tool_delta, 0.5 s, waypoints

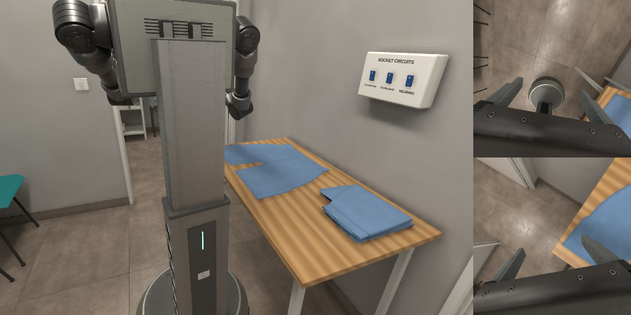R -133 343 1494, 15 93 35, 93 0 -38, 110. L -519 323 1359, 0 100 0, 89 0 45, 110. Base. Camera 1397, 1 41 91, 100 -3 0

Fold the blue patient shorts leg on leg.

R500499501500500500500 L501500501500500500500 B379500500
